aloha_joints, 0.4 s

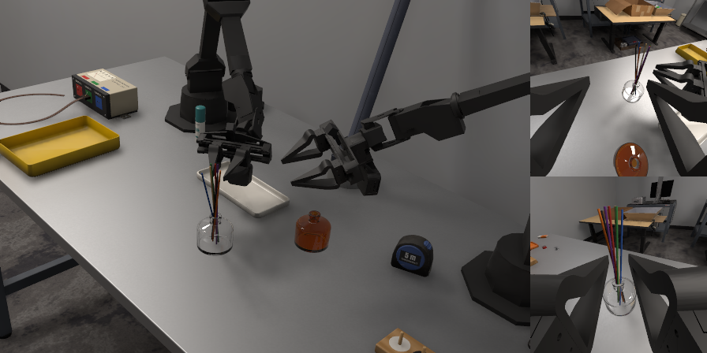R joints 66 23 111 -128 45 -34, 388 -11 137, 84 52 -18, 52 -85 -2, 23. L joints 61 -9 130 -95 26 -65, 345 136 197, 77 -48 -42, -50 -86 9, 66. Camera 1062 784 729, -62 -62 -49, -73 68 6
[1.072, -0.166, 2.266, -1.664, 0.461, -1.142, 1.00, 1.153, 0.398, 1.941, -2.235, 0.786, -0.591, 0.34]

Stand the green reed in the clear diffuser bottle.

[1.072, -0.166, 2.266, -1.664, 0.461, -1.142, 1.00, 1.176, 0.105, 2.213, -2.242, 0.784, -0.592, 0.91]
